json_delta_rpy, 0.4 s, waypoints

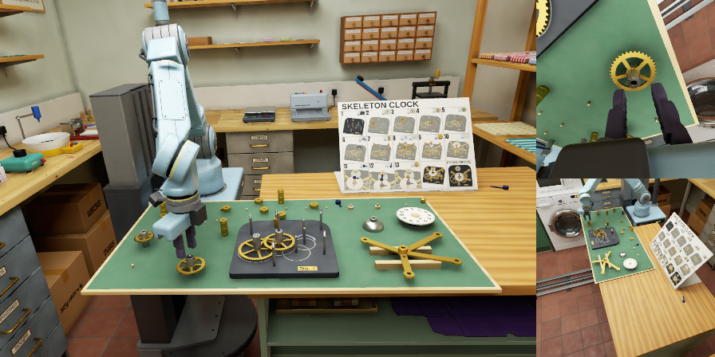R 151 -515 77, 0 1 -100, -35 -94 -1, 28. Base. Camera 363 -1150 482, -6 92 -38, 100 4 -5

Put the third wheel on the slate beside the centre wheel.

{"arm": {"position": {"x": 1.5, "y": -2.0, "z": -25.1}, "rotation": {"roll": -0.3, "pitch": 0.1, "yaw": 0.0}}}
